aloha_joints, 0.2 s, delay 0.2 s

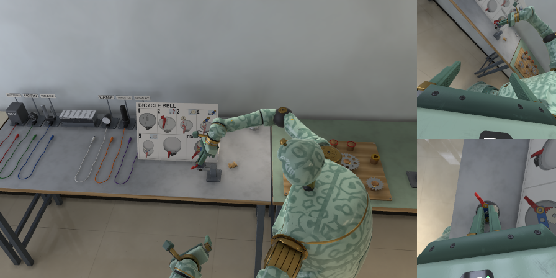R joints 100 42 -97 80 -100 63 -24, 646 -208 101, 35 36 -87, 68 -73 -3, 11. L joints 20 63 37 125 -100 117 -28, 361 323 311, 37 -72 -59, -64 -66 40, 110. Torso joints 289. Base. Camera -73 882 1433, 38 -63 -67, -88 -48 -5
[0.357, 1.105, 0.650, 2.177, -1.747, 2.046, -0.494, 1.00, 1.739, 0.742, -1.695, 1.389, -1.747, 1.101, -0.425, 0.10, 0.289, 0.000, 0.000, 0.000]

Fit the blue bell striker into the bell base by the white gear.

[0.359, 1.106, 0.648, 2.178, -1.747, 2.045, -0.493, 1.00, 1.757, 0.733, -1.718, 1.408, -1.798, 1.104, -0.368, 0.20, 0.289, 0.000, 0.000, 0.000]
